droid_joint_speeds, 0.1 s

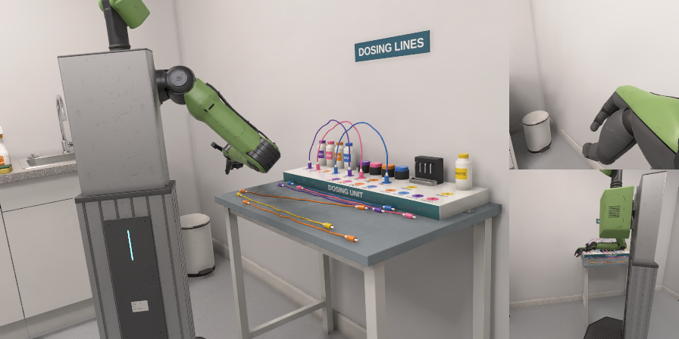R joints -24 43 124 -36 84, 458 -287 877, 53 36 -76, 79 -54 29, 11, tips 15 28 124, 15 65 126, 6 43 74, -10 41 66. Torso joints 696. Base. Camera -1323 -326 1220, 98 -4 -19, -5 -99 -9

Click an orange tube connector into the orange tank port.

[-0.02, 0.02, 0.01, 0.00, 0.02, 0.88, 0.000, 0.000, 0.000, 0.000, 0.000, 0.000, 0.000, 0.000, 0.000, 0.000, 0.000, 0.000, 0.000, -0.002, 0.000, -0.37]
